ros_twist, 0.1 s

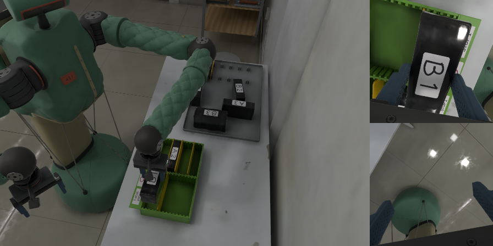R 485 -499 234, 0 0 -100, -32 -95 0, 110. L 691 -217 155, 0 0 -100, -95 -33 0, 57. Camera 1077 -668 1104, -33 58 -75, 86 50 1

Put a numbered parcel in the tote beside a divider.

right_twist: {linear: {x: 0.001, y: 0.001, z: 0.000}, angular: {x: 0.00, y: 0.00, z: 0.00}}
right_gripper: {position: 0.110}
left_twist: {linear: {x: 0.001, y: 0.002, z: 0.000}, angular: {x: 0.00, y: 0.00, z: 0.00}}
left_gripper: {position: 0.047}
